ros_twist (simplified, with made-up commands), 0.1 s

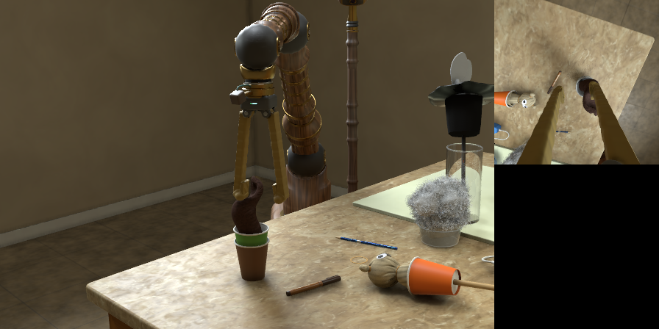R 1071 -116 214, 5 -1 -100, -34 -94 -1, 71. Camera 2512 -34 669, -96 -7 -26, -7 100 -4

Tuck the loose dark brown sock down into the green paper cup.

twist: {linear: {x: 0.000, y: 0.002, z: -0.027}, angular: {x: 0.00, y: 0.00, z: 0.00}}
gripper: {position: 0.070}
